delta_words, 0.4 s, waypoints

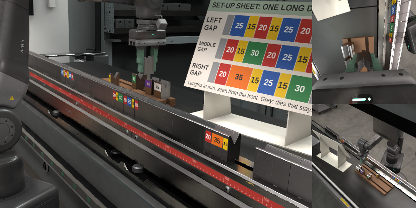R -23 210 1247, 0 100 0, -83 0 -56, 36. Base. Camera 339, 1 25 97, 100 -3 0

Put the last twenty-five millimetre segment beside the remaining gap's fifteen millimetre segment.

R right 54 up 2 near 142 tipaway 0 close 10 B500500500
